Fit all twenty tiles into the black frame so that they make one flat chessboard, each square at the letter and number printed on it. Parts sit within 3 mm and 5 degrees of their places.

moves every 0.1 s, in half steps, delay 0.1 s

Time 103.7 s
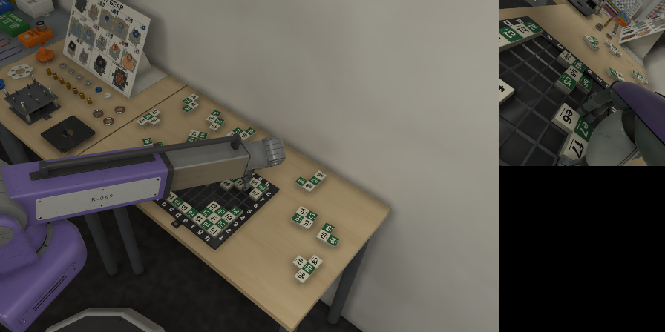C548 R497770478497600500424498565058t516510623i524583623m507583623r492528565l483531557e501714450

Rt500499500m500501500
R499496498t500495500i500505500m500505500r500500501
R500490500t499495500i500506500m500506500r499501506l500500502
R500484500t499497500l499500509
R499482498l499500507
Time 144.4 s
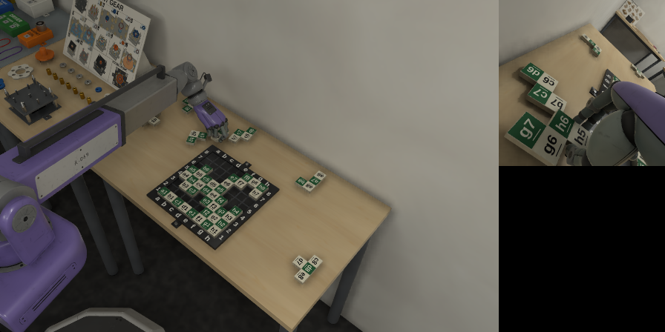C548 R481765523502600498577497437025t515527622i523567623m507567623r492529569l484530560e446710517

R520480436500502500500r500499496l500500498
R526484414
R533486399
R535490392t500512497r500500497l500501499
R536492390500502500500
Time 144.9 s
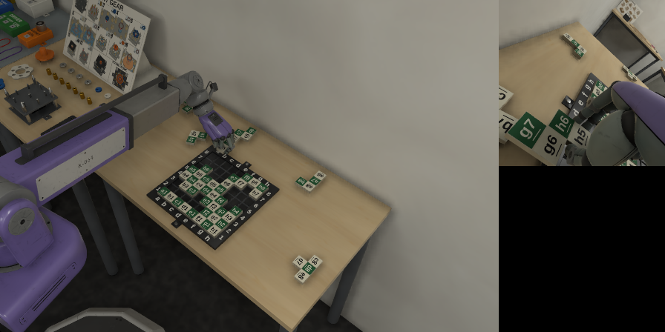C548 R487762504502600498577497436025t515527622i523567623m507567623r492528566l483530557e449707501

R536494390
R537498391
R536502390499502498500
R536506390
R533508396499502498500
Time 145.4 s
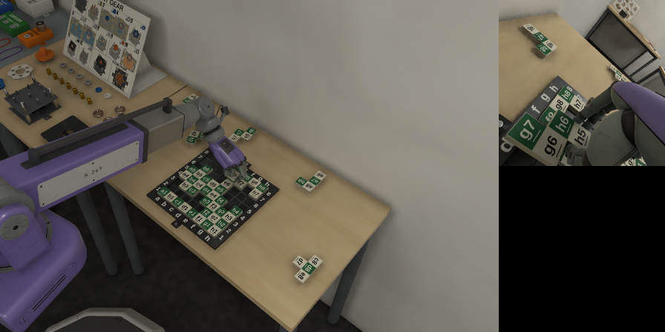C548 R498762472502600498576497435025t515527622i523567623m507567623r492528565l483531556e457706470

R530510409
R522510432
R514510455
R508508477
R503502490500502500500
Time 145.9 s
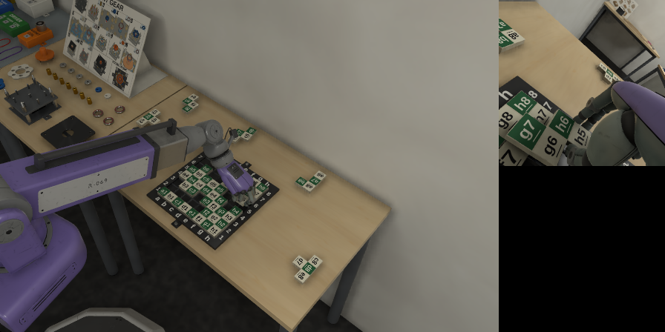C548 R503765456502600498576497435025t515527622i523567623m507567623r492528565l483531556e461708456

R500500497
hold
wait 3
R498498501
hold
hold
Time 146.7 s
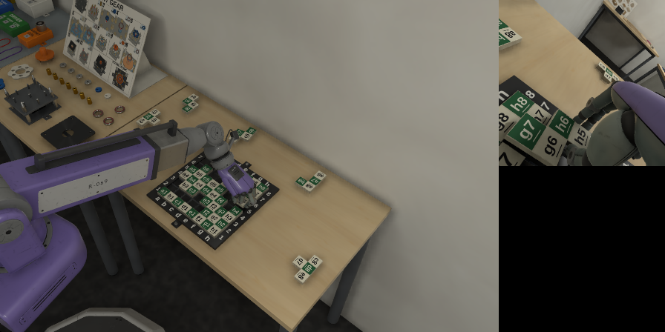C548 R503765456502600498575497434025t515527622i523567623m507567623r492528565l483531556e461708456

hold
R500506497
R499514496499500498500
R499518496
R499518498
R502514499
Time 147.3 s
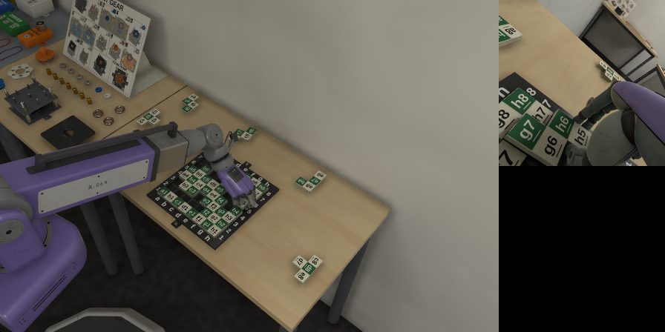C548 R503767455503600497575496434025t515527622i523567623m507567623r492528565l483531556e461711456

R502508499t501512497i500495499m499492497r500501498l501500501
hold
hold
hold
R497500500t501506499i500498500m500497499r500500499
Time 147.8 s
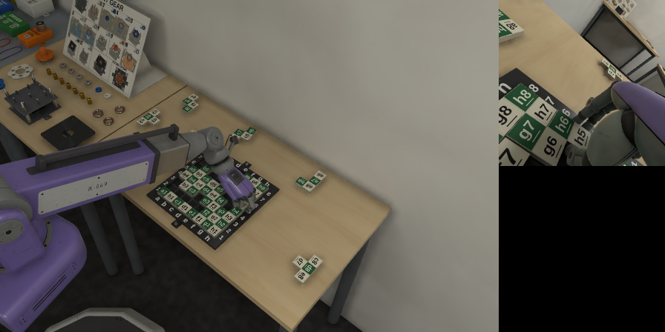C548 R503770455503600497575496434025t515526622i524567623m506566623r492528564l483531556e461713456

R497502500t500501500i499500500m501500500r500499500l499500500
Rt500499500i500501500m500501500r500499500l499500500
Rr499500500l501500500
Rt500499500i500501500m500501500r500501500l501500500
Ri500502500m500502500
